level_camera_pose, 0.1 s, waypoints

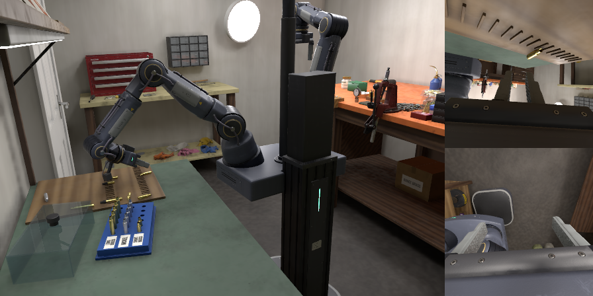R 377 139 1770, 0 100 0, 88 0 48, 110. L -324 476 1272, 52 55 66, -79 0 62, 22. Base. Camera 547, -1 31 95, 100 4 0
R594535692500600500588500548110 L419619568552555566421500562022 B500500500

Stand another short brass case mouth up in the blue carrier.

L417621572561556556432500573022
